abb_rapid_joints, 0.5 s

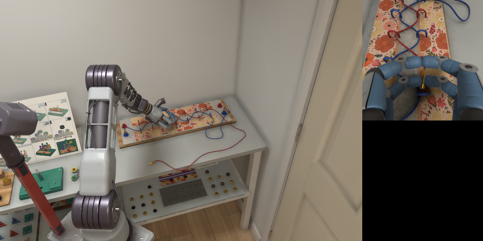R joints -27 45 100 108 -46 39, 936 138 45, 51 -50 -70, -70 -72 1, 0, tips 18 -8 130, 18 6 130, -18 10 131, -18 -9 130. Torso joints 376. Camera -12 -548 1082, 62 41 -66, 51 -86 -5
MoveAbsJ [-27.1,45.3,99.5,108.3,-45.5,38.8], vmax, fine, tool0;
g_MoveTo 0.0;
Set_thumb [18.4,-7.7,129.7];
Set_index [18.4,5.8,129.8];
Set_middle [-18.4,9.8,130.7];
Set_ring [-18.4,-9.0,130.5];
Set_torso [375.9];

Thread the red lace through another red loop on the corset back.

MoveAbsJ [-27.4,45.8,99.9,107.9,-45.4,39.9], vmax, fine, tool0;
g_MoveTo 15.8;
Set_thumb [18.4,-16.0,130.8];
Set_index [18.4,16.4,130.1];
Set_middle [-18.4,15.8,130.7];
Set_ring [-18.4,-16.0,130.4];
